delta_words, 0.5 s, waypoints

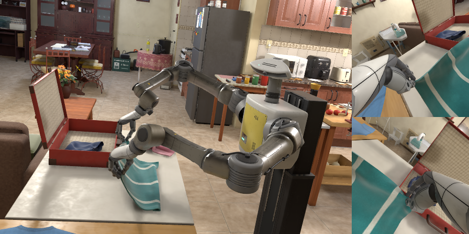R -185 618 1582, 1 100 -5, -98 0 -19, 1, tips 18 46 131, 25 62 135, 7 63 135, -11 59 131. L -141 594 1171, 4 97 26, 99 0 -16, 0, tips 18 -48 133, 25 -62 135, 6 -57 133, -11 -55 131. Base. Camera 762, 3 29 96, 99 -11 0

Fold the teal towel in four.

R down 1 near 1 tipaway 0 close 1t500508497i499493497m500496498 L right 0 open 1t501488495i498511496m500501500r500499500
